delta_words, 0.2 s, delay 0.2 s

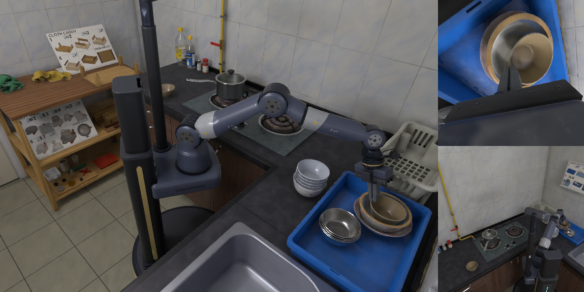R 559 722 699, 21 93 -32, 49 -38 -79, 3. Base. Camera 818, 1 59 81, 100 -2 0

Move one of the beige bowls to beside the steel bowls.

R left 30 up 62 near 20 ccw 2 close 3 B500500500
